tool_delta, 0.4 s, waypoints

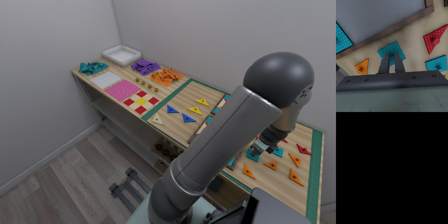R 417 630 327, 0 100 0, 84 0 54, 12. Base. Camera 1486, 0 72 69, 100 0 0

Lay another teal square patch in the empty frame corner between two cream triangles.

R554452470499500552488 B500500500
